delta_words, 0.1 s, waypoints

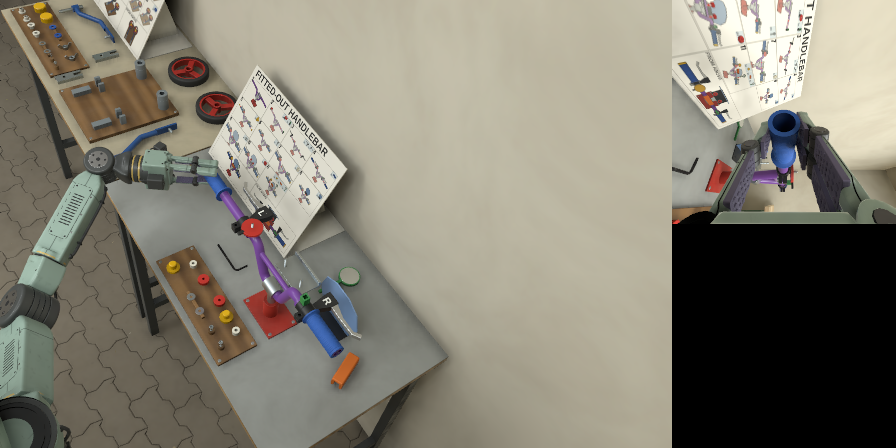R -153 1063 960, 100 0 1, 0 -100 1, 30. Base. Camera 1263, 11 78 62, 99 -14 0

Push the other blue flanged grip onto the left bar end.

R right 20 near 30 tipaway 0 close 30 B500500500
